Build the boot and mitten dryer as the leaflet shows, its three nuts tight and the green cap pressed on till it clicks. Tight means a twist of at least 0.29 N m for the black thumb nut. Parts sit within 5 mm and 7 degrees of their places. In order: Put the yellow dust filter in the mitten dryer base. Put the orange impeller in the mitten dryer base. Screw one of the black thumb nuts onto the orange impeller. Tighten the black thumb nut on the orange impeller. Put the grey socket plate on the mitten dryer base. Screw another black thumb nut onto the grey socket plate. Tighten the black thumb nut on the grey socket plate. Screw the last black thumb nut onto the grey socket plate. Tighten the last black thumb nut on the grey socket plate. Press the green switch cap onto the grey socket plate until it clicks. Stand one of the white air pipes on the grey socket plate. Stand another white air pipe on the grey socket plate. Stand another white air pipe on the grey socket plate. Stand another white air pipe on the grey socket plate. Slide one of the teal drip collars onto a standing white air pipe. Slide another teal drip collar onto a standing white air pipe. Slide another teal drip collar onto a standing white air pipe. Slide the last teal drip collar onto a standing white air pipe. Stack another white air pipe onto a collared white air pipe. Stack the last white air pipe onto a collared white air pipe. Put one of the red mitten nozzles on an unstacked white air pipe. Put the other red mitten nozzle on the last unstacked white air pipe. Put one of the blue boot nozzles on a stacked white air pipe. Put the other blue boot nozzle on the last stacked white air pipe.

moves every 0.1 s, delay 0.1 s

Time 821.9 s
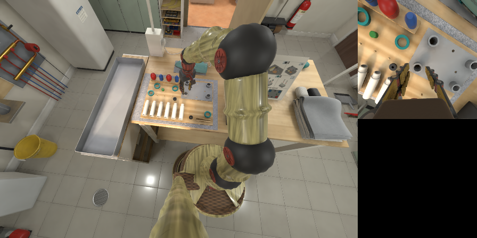C568 R511679382500600500591500542048e531544302

R501518497
R501517498
R501515499
R501509499
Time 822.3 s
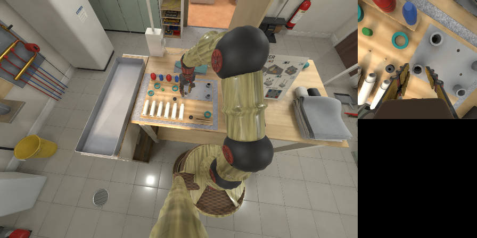C568 R511686382501600500591500542048e530547305

R501504499
hold
hold
R501498498500500500460
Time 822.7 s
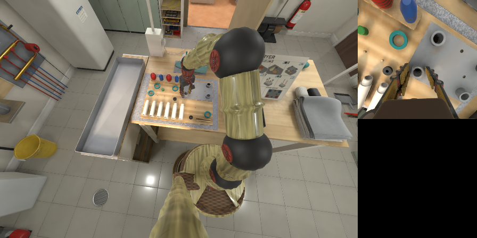C568 R511689382501600500591500542048e530548306

R501498499500500500460
R501498499500500500460
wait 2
R501498499500500501460
R501498499500500501460
